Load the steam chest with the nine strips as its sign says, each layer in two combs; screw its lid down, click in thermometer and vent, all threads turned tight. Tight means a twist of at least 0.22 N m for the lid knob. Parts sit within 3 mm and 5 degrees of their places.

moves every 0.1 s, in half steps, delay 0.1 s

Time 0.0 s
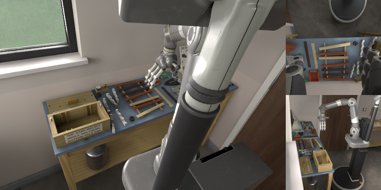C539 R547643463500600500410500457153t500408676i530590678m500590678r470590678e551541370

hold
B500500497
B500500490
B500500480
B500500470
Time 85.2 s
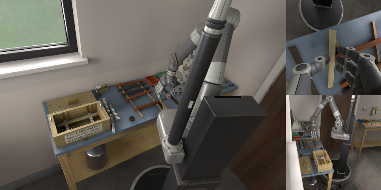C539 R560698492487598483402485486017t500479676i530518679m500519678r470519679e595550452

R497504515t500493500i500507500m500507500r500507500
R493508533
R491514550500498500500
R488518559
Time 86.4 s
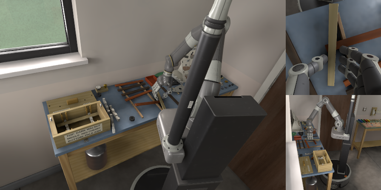C539 R557708506487598483402485485030t500472676i530525678m500526678r470526679e595561466

hold
Rt500502500i500499500m500499500r500498500
Rt500506500i500494500m500494500r500494500
hold
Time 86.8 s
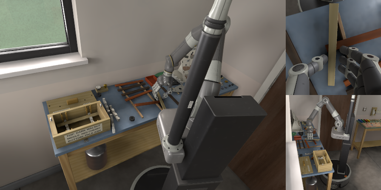C539 R558708506487598483402485485030t500472676i530526678m500525678r470525679e595561466

Rt500506500i500494500m500494500r500494500
Rt500506500i500494500m500494500r500494500
Rt500506500i500494500m500494500r500494500
Rt500501499i500494499m500494499r500499499
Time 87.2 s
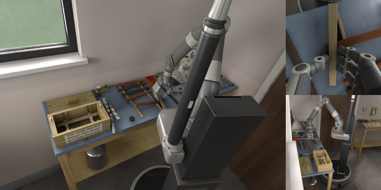C539 R558708506487598483402485485018t500478676i530519678m500519678r470519679e595561466

Ri500494500m500499500
Ri500495500
Ri500495500
Rt500504499i500500499m500497499r500498499
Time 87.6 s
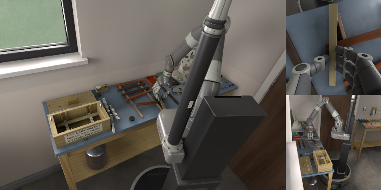C539 R557708506487598483402485485016t500478676i530513679m500517679r470519678e595561466

Rt500507498i500499498m500496498r500496499
Rr500497499
R500496500m500497499
R500488500t500504499r500497499
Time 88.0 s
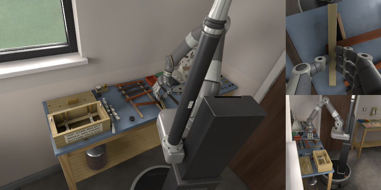C539 R558708506487598483402485485012t500480675i530512677m500515678r470518678e595561466

R500476500
R500466500t500502500m500499500r500498500
R500460500t500503499i500499500m500498500r500498500
R500458500t500502501i500498501m500497501r500497501
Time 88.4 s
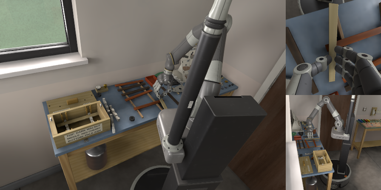C539 R558703506487598483402485485006t500484674i530511677m500513677r470515677e595558463

R500468500m500497501r500497501
Rt500501502i500497501m500496501r500497501
Rt500503501i500497500m500496500r500495500
Rt500504501r500495500
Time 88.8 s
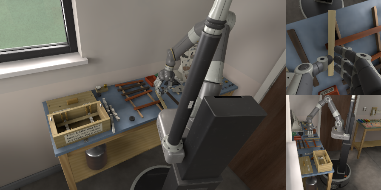C539 R558696505487598484402485485001t500486675i530509678m500510678r470512678e595555458

Rt500505500i500498500r500495500
Rt500503499m500497499r500499500
R501500493t500503498i500499500r500500499
R505502472500498496500t500497499i500505500m500503499r500506500
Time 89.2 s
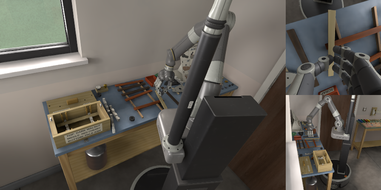C539 R557697505487598483402485485000t500489676i530507678m500509679r470508678e595555458

R509502454502496492500t500488499i500514500m500512499r500513500
R510502447502494492500t500484500i500518500m500516499r500517500
R509502454501496493500m500514500r500513500
R506502477
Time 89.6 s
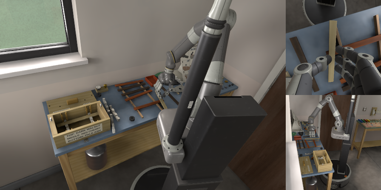C539 R559697497492598484402489482014t500481675i530517678m500517678r470518678e593552454

R501502493i500504500
R500500500
hold
R498500505
